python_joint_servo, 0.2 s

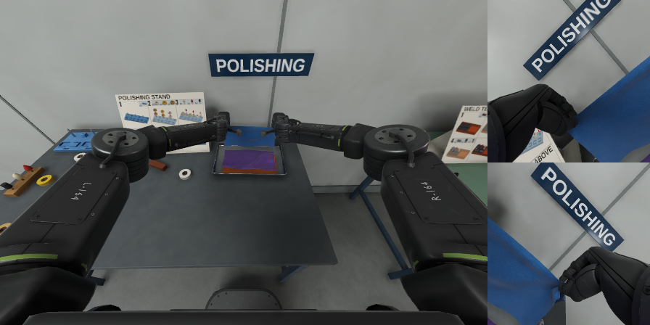R joints 88 22 -114 64 17 -38 100, 764 -143 177, 50 -1 -87, 87 -3 50, 0, tips 13 28 104, 19 39 104, 4 38 106, -11 38 102, -23 40 92. L joints 85 14 -110 56 19 -38 94, 771 76 177, 50 -1 -87, -87 2 -50, 0, tips 14 -34 103, 18 -45 105, 4 -44 105, -11 -39 102, -23 -41 92. Torso joints 811. Base. Head 0 48. Camera 135 0 629, 67 0 -75, 0 -100 0
right.servo_j([1.528, 0.388, -1.997, 1.110, 0.297, -0.658, 1.745])
right.gripper.move(0.000)
right.move_thumb(0.013, 0.028, 0.104)
right.move_index(0.019, 0.039, 0.104)
right.move_middle(0.004, 0.038, 0.106)
right.move_ring(-0.011, 0.038, 0.102)
right.move_little(-0.023, 0.040, 0.092)
left.servo_j([1.476, 0.238, -1.916, 0.980, 0.326, -0.660, 1.648])
left.gripper.move(0.000)
left.move_thumb(0.014, -0.034, 0.103)
left.move_index(0.018, -0.045, 0.105)
left.move_middle(0.004, -0.044, 0.105)
left.move_ring(-0.011, -0.039, 0.102)
left.move_little(-0.023, -0.041, 0.092)
torso.move(0.811)
base.move(0.000, 0.000, 0.000)
head.move(-0.001, 0.838)

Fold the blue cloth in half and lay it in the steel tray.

right.servo_j([1.506, 0.361, -1.996, 1.044, 0.295, -0.625, 1.743])
right.move_thumb(0.014, 0.040, 0.100)
right.move_index(0.017, 0.032, 0.101)
right.move_middle(0.004, 0.035, 0.104)
left.servo_j([1.457, 0.213, -1.917, 0.918, 0.324, -0.626, 1.642])
left.move_thumb(0.014, -0.042, 0.100)
left.move_index(0.017, -0.038, 0.102)
left.move_middle(0.004, -0.043, 0.104)
